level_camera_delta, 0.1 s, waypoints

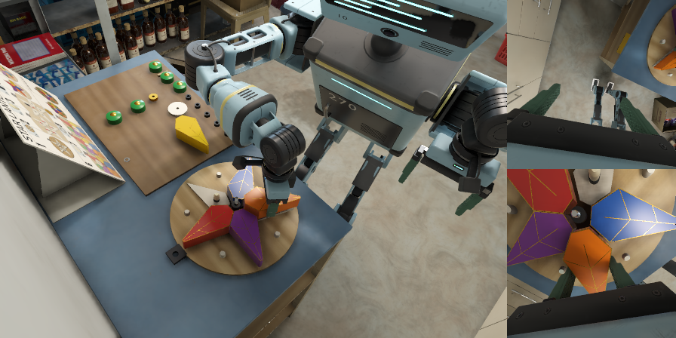R 108 728 464, 0 100 0, -10 0 100, 58. L 412 546 388, 0 100 0, -80 0 60, 110. Base. Camera 784, 7 79 61, 100 -9 0

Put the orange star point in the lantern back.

R497512499500500501490 L500500500 B500500500
